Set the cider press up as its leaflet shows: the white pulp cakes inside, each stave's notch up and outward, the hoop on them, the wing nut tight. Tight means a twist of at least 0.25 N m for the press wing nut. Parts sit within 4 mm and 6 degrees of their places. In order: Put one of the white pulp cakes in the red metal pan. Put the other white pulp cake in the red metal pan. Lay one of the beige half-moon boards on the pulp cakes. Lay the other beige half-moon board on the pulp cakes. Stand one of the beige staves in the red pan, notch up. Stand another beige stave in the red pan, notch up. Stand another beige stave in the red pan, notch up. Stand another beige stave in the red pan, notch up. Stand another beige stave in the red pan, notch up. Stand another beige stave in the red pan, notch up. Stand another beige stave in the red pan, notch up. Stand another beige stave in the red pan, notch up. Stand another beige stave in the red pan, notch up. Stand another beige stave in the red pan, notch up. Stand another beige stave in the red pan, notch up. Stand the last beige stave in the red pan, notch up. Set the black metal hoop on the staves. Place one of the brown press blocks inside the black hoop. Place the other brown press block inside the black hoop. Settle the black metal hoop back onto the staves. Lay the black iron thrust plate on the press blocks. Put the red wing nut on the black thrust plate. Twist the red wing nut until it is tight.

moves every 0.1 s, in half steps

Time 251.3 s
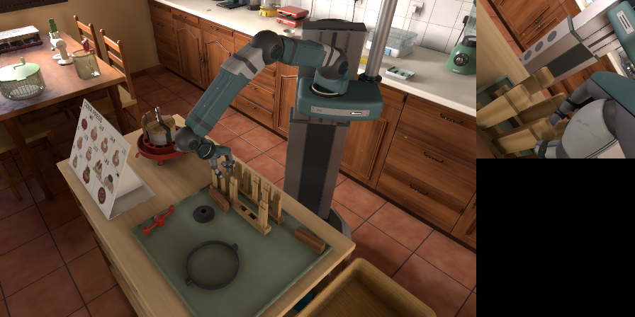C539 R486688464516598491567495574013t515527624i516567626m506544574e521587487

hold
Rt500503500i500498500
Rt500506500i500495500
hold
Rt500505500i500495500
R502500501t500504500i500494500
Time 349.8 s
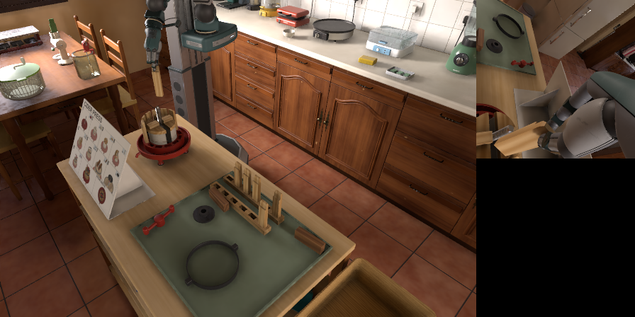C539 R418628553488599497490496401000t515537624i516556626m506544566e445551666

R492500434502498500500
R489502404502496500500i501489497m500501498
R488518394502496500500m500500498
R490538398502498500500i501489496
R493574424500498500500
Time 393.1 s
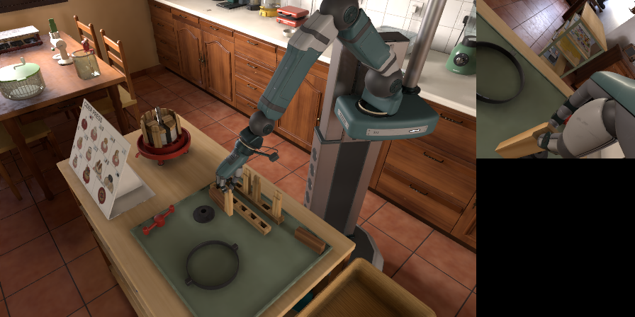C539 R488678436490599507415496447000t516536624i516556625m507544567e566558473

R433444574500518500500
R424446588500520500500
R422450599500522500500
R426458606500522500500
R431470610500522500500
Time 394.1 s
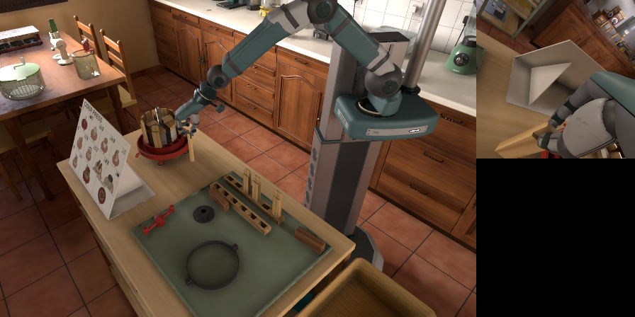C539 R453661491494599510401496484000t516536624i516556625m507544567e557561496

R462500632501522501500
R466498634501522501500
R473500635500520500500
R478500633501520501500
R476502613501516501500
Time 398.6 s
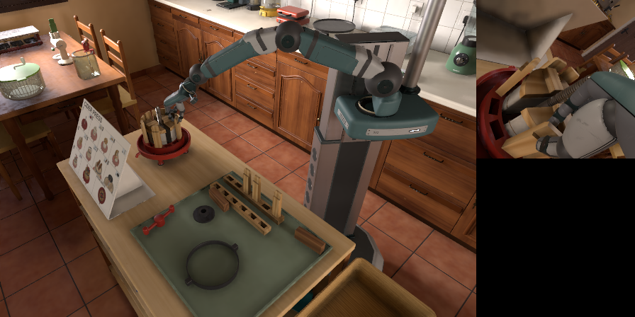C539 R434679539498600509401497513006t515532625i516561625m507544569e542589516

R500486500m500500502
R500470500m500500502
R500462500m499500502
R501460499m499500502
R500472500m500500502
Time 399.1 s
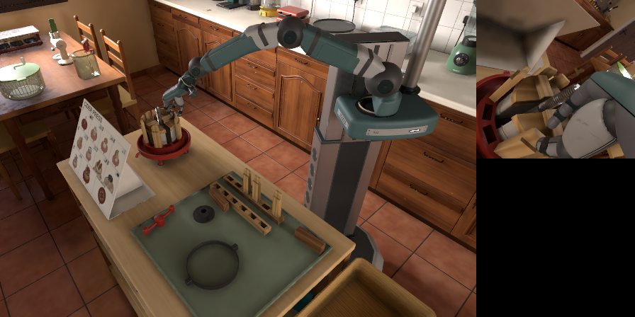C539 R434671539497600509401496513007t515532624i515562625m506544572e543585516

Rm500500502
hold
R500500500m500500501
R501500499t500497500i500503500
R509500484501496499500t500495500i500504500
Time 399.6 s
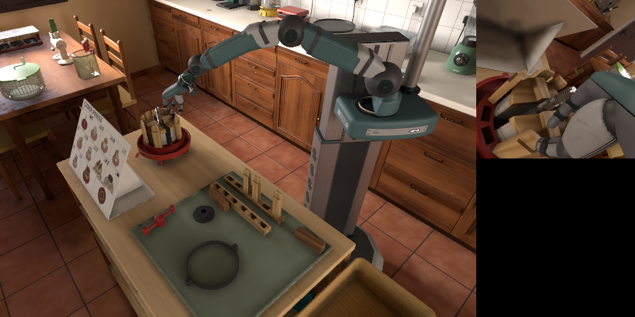C539 R434670539498600509401497512009t515530624i515564625m506544574e544585515

R518502465503490500500i500504500
R535506434507482501500
R552510407511474499500
R565512392514468499500
R574512384516466501500
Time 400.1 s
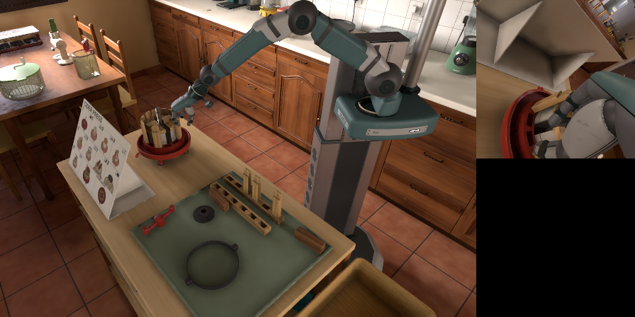C539 R447672517494598518401496489013t515527624i515567625m506544574e549572507

R582512385514466502500
R585514391514466502500
R588514396514466502500
R591514402513466504500
R595514406513466504500
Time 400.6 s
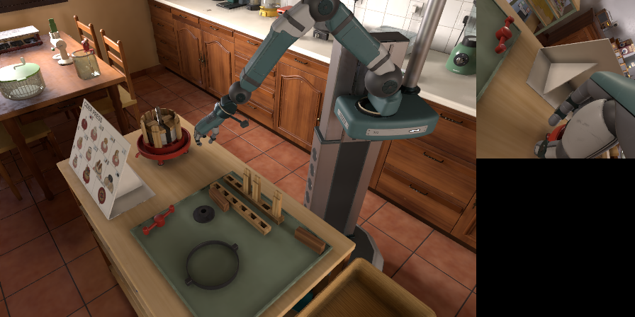C539 R470676490482595527410496457013t515527624i515567625m506544574e559559495

R599516411513466506500
R599516420512466508500
R601516427512468508500
R598514435510470507500
R593512444510472507500
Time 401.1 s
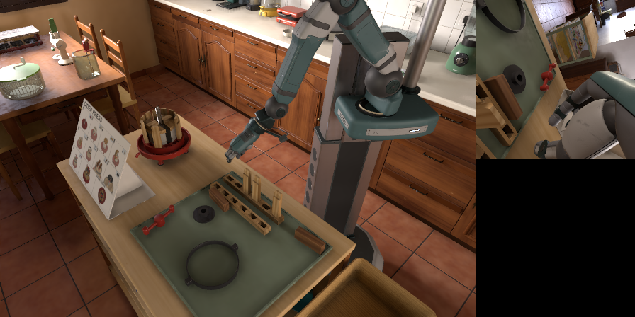C539 R497679471466589530427496432013t515527624i515567625m506544574e568552486

R574510456506478505500
R549508472504486504500
R525506484501492501500
hold
hold
R501500499
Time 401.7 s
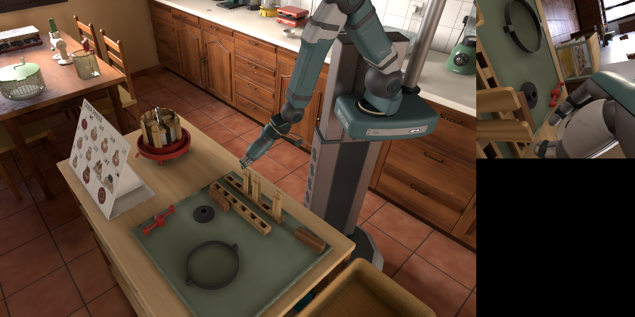C539 R506680466461587529434496425013t515527624i515567625m506544574e571551483

hold
R500512500
R501528501
R501536501
R500536500
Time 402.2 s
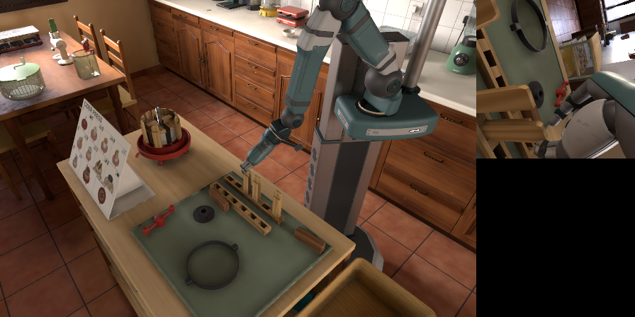C539 R506686466461587529434496425013t515527624i515567625m506544574e567554481

R500524500
R501510501
hold
R500500500t500504500i500496500
Rt500506500i500495500
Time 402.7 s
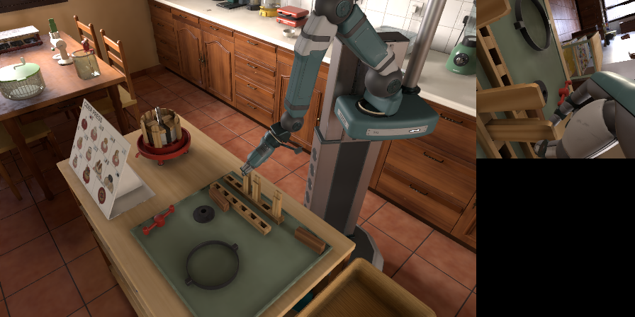C539 R506689466461587529434496425011t515528624i515565626m506544574e564557481

Ri500495500
Rt500505500i501495500
Rt500504500i501495500
Rt500504500i501495500
Rt500505500i500495500
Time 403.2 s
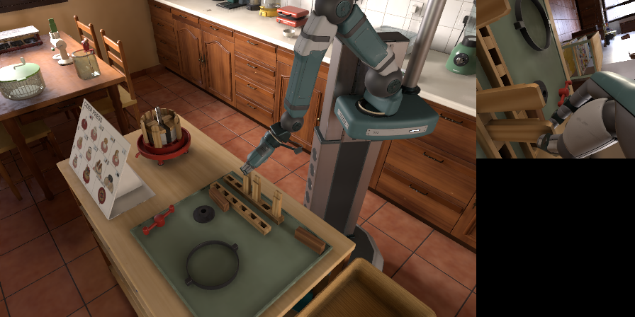C539 R506689466461587529434496425000t515535625i516558626m506544574e564557481

Rt500505500i500496500
Rt500503499i500496499
Rt501505498i501494498m500500497
hold
Rt500508498i501492498m500500497
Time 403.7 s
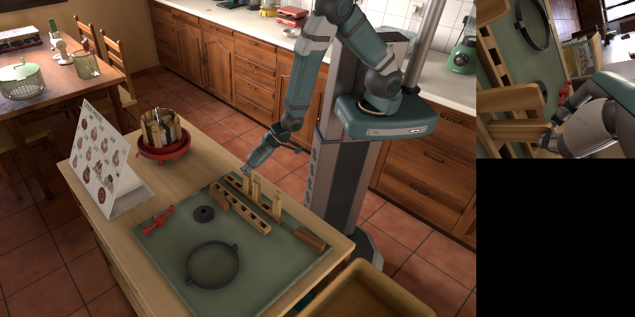C539 R506689466461587529434496425000t515536625i516556626m506544572e564557481

Rm500500497
hold
Rm500500497
hold
R500492500
R500480500
R500460497
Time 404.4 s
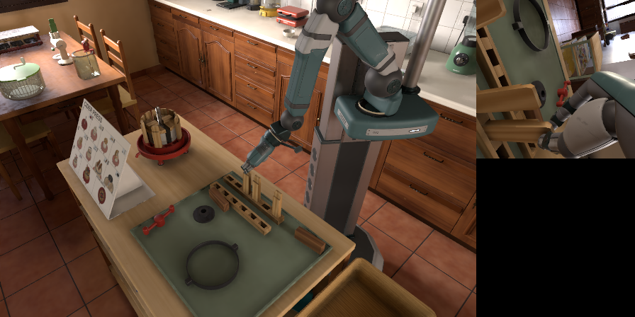C539 R506687466461587529434496425000t515536625i516556626m506544568e566555481

R500440494500498500500
R496420483500496500500
R493406472500494500500
R489412452500490500500
R485428433500486500500
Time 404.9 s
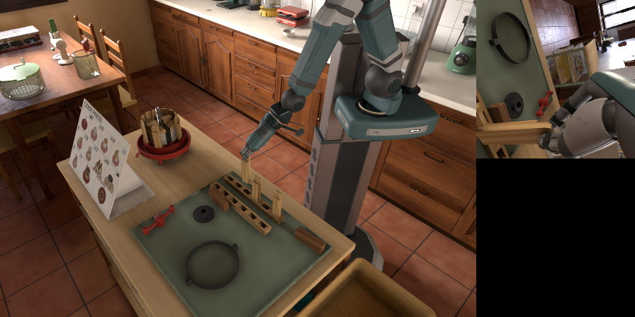C539 R505665459459587527438495422000t514536625i516556626m506544568e583543485

R484454410500482500500
R486478390500480500500
R492494377500478500500
R497500371500476500500
R505500378500478500500
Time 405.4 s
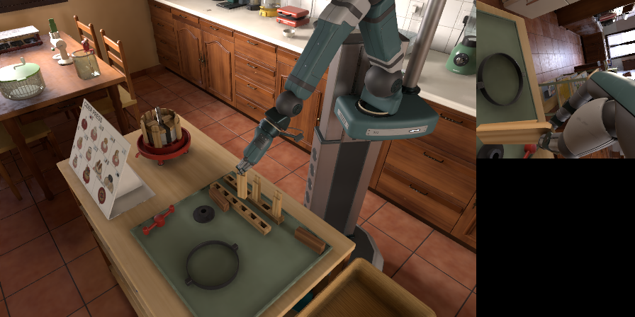C539 R501659430455587520454496411000t514536625i516556626m506544568e584545476

R509500388499480499500
R511500416497486500500t502508498m500500499
R509502449499492501500
R506502476
hold
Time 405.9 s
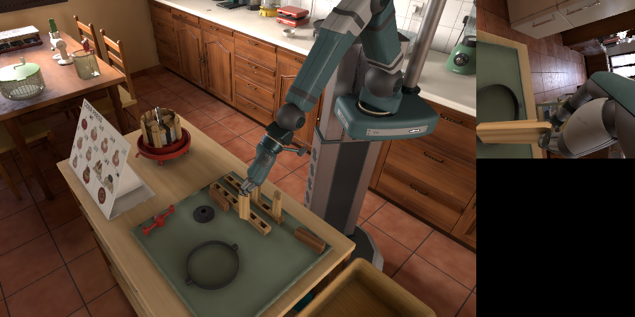C539 R502659412453587514464496407000t515536625i516556626m506544567e582548469

hold
R503500497500500500500
hold
B496500504
B487500513
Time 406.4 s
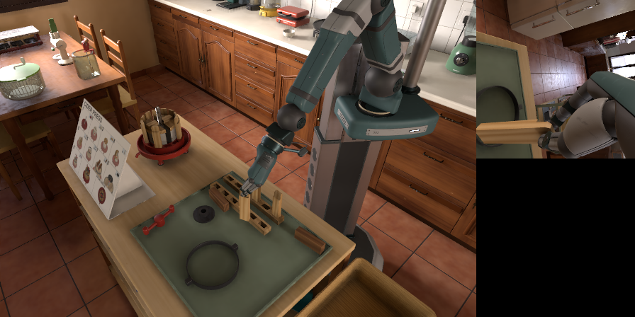C539 R503659411453587514465496407000t515536625i516556626m506544567e582548469

B477499525
B467499536
R503498503 B457498545
B449498553
R501498501 B443497559
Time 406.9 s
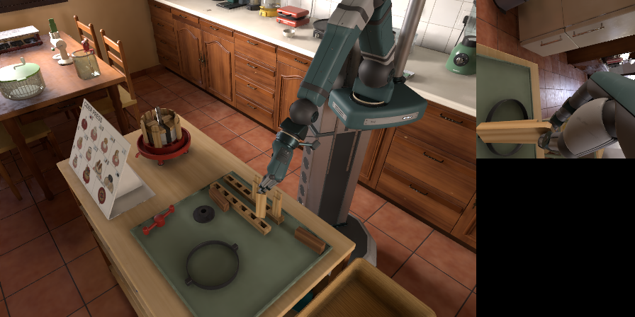C539 R517659415452587507479496402000t515536625i516556626m506544567e586548484

B438496565
R500500500500500500500 B435496569
B433496569
B433496570
B436496568
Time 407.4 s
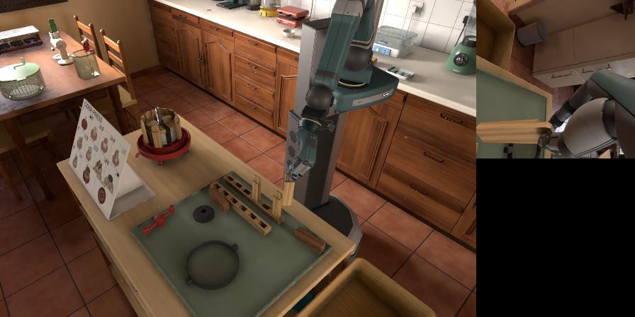C539 R539659427452587494505496400000t515536625i516556626m506544567e588548512

B440496564
B445497557
B452497549
B460498542
B469498531
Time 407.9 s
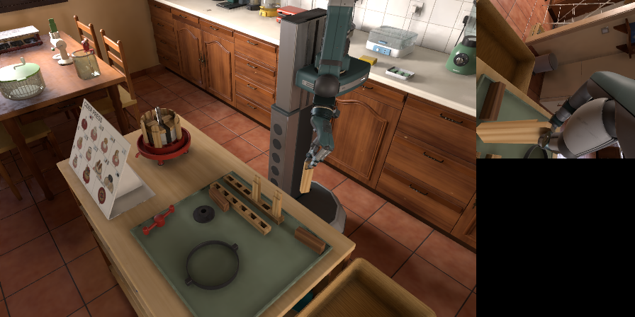C539 R554659441454587484526495403000t515536625i516556626m506544567e584548533

B480499520
R500500498 B491499509
B496499503
R500500498 B494499502
B489499502
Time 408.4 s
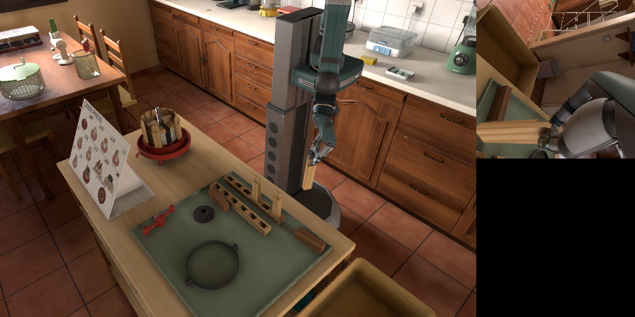C539 R555659444454587482529496404000t515536625i516556626m506544567e582548538

R496498503 B483499501
B478499501
B473499500
B467499499
B462500499
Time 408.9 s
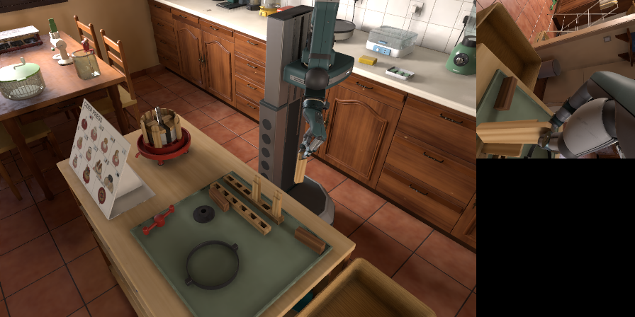C539 R549659453455587482531496405000t515536625i516556626m506544567e574548548

B458500500
B453500501
B449500502
B445500502
B442500503
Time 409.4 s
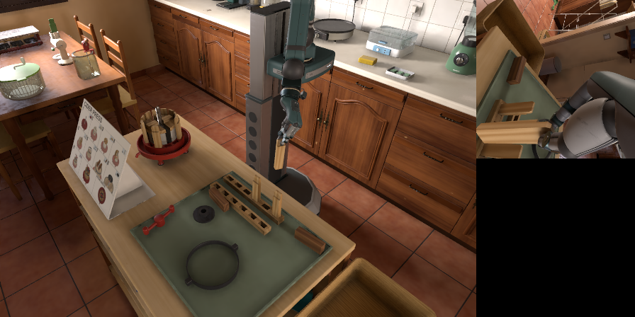C539 R533659472455587481532496405000t515536625i516556626m506544567e557548567

B439500504
B436500505
B432500505
B430500506
B429500507
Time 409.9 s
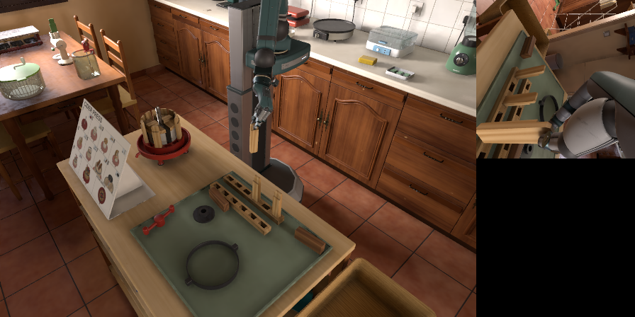C539 R511659498456587480534496406000t515536625i516556626m506544567e534548593

B428500507
B427500507
B427500507
B427500508
B427500508
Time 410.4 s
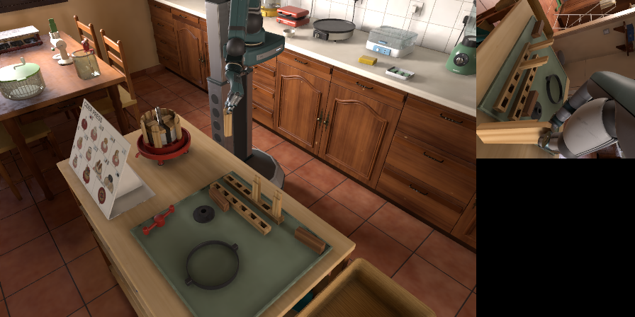C539 R487659525456587479537496407000t515536625i516556626m506544567e507548622

B427500508
B428499508
B430499508
B432500506
B434500505
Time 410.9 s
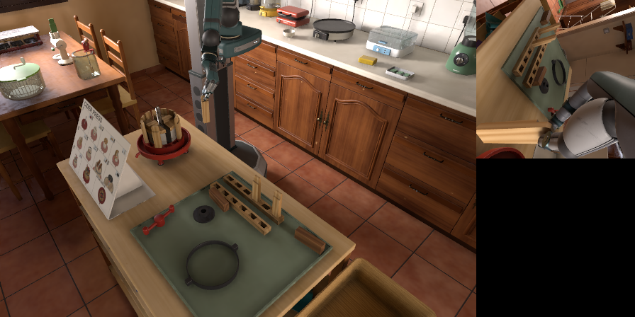C539 R462659552457587477539496408000t515536625i516556626m506544567e480548648

B437500507
B440499507
B444499507
B447500504
R500500500 B451500503
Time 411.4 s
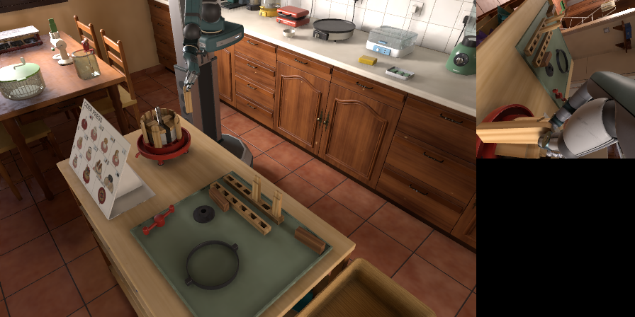C539 R442659573457587476541496409000t515536625i516556626m506544567e457548670

B456500505
B461500505
B465500503
B470500503
B475500503
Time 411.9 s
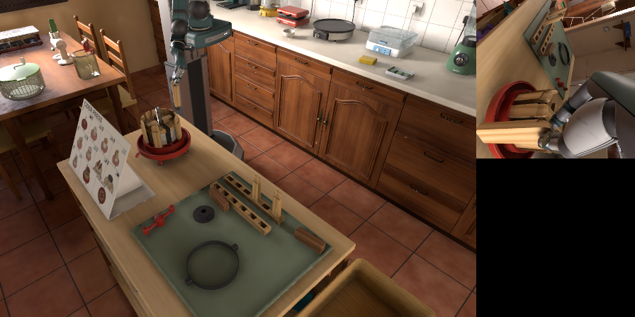C539 R428659587458587476543496410000t515536625i516556626m506544567e442548684

B480500503
B485500502
B491500501
hold
hold
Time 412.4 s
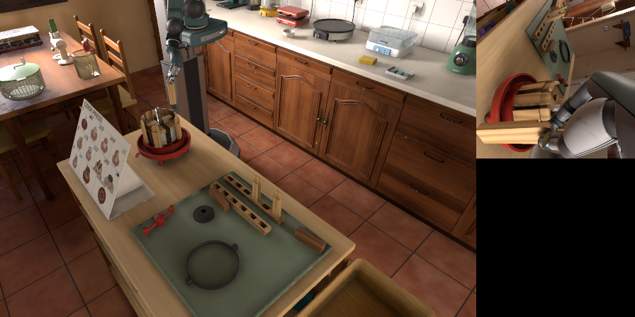C539 R423659591458587476543496410000t515536625i516556626m506544567e437548689

hold
hold
hold
R500482488t503511497i502489496m500501499
R501462470m500501498
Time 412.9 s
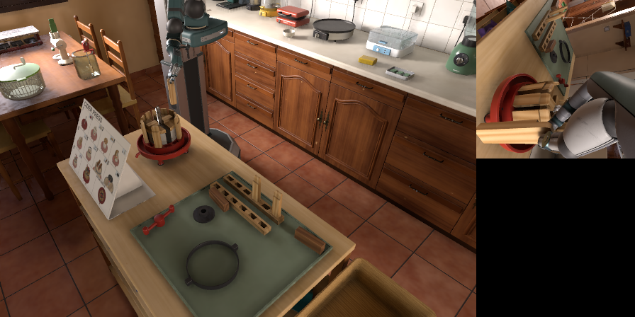C539 R424658590458587476543496410000t515536625i516556626m506544566e437548689

R501436450i502489496m500500497
R498414432m500500497
R500404418498500500500
R501408408t501512496
R501428396498498500500
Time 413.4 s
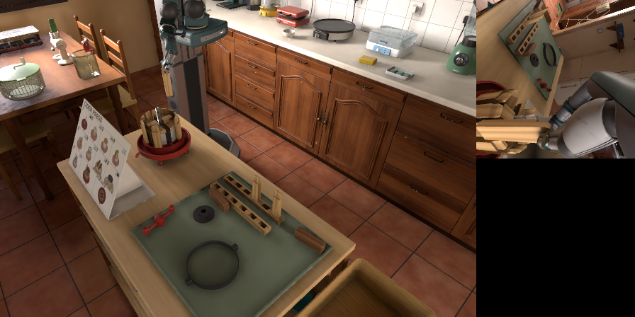C539 R424635571458587475544495410000t516536625i516555626m506545563e437549687

R503452386
R505478376496500498500
R504502372496500498500
R505530384496498500500
R507558404496498500500
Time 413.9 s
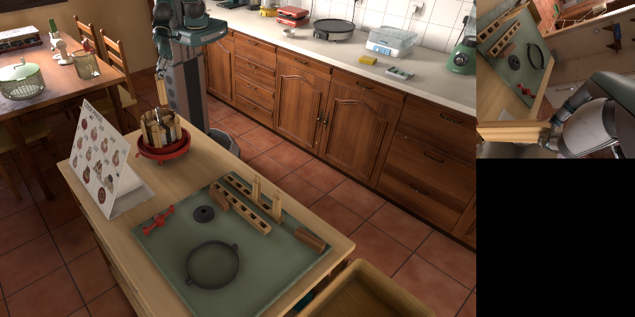C539 R425632538459588474545494411000t515537625i516555626m506545563e436573664

R506590428
R505612448
R505612462
R503598472
R502568482496500500500
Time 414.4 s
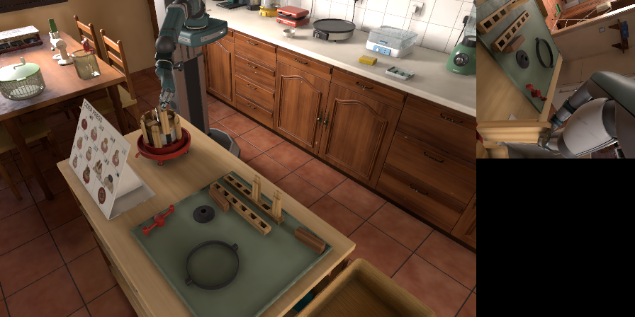C539 R426658525460588473545493411000t515537625i516555626m507545563e436604651

R502538492
R502516498
hold
hold
hold
